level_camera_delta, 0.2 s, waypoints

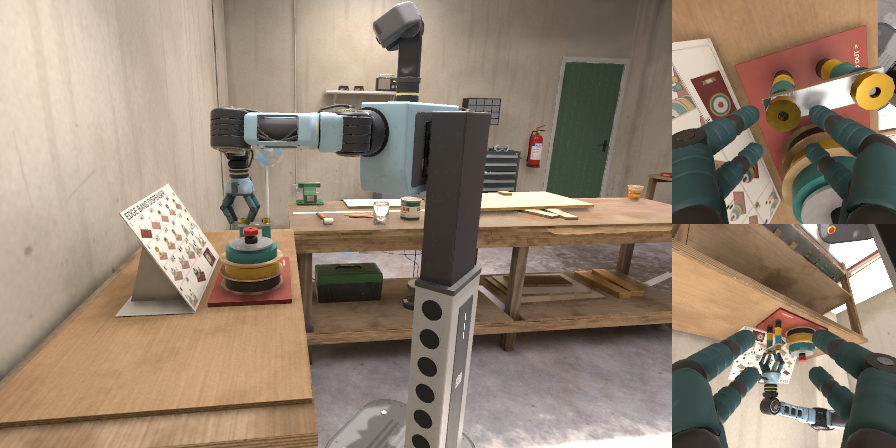R 125 155 1602, -46 74 -49, 73 0 -69, 46, tips 19 -31 131, 19 31 131, -19 30 131, -19 -31 131. L -297 321 1245, 1 100 0, 99 -1 -15, 40, tips 19 28 131, 19 -28 131, -19 -27 131, -19 27 131. Base. Camera 1322, 0 26 97, 100 -2 0

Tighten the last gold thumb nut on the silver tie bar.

R500500500500500500501t500500500i500500500m500500500r500500500 L510501502500433500501t500500500i500500500m500500500r500500500 B500500500
